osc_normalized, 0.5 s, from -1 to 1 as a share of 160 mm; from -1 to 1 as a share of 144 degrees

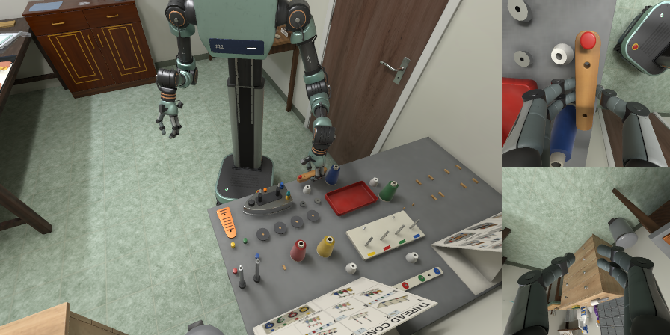R 390 -278 188, 39 -11 -91, 36 93 5, 32, tips 0 -25 145, 12 24 147, -12 24 147. L 438 374 57, -1 0 -100, -85 -52 1, 21, tips 0 19 145, 12 -20 146, -12 -20 147. Base. Camera 1185 195 942, -64 -8 -76, -12 99 0

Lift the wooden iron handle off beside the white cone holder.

[0.000, 0.000, 0.000, 0.000, 0.000, 0.000, 0.49, 0.000, 0.000, 0.000, 0.000, 0.000, 0.000, 0.000, 0.000, 0.000, 0.001, 0.001, -0.097, 0.000, 0.000, 0.000, 0.89, 0.000, 0.000, 0.000, 0.000, 0.000, 0.000, 0.000, 0.000, 0.000, 0.000, 0.000, 0.000]
